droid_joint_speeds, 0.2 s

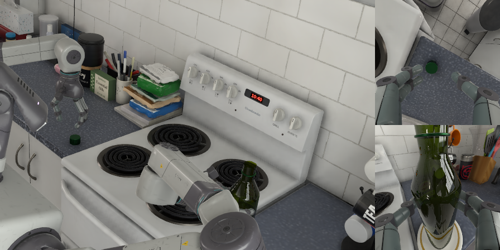R joints -35 130 63 128 -137 96 13, 610 -280 170, 82 -48 -31, -50 -87 0, 67, tips 0 -43 145, 12 41 146, -12 41 146. L joints 138 65 -119 83 -77 94 130, 593 430 88, 0 0 -100, -43 90 0, 54, tips 0 35 145, 12 -36 147, -12 -36 147. Torso joints 160. Camera -317 -892 964, 66 58 -47, 70 -70 11

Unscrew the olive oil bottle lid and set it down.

[-0.03, 0.01, -0.04, 0.00, -0.04, -0.01, 0.05, 0.59, 0.000, 0.000, 0.000, 0.000, 0.000, 0.000, 0.000, 0.000, 0.000, 0.26, 0.19, 0.06, 0.10, -0.04, 0.32, -0.05, 0.59, 0.000, 0.000, 0.000, 0.000, 0.000, 0.000, 0.000, 0.000, 0.000, 0.000]
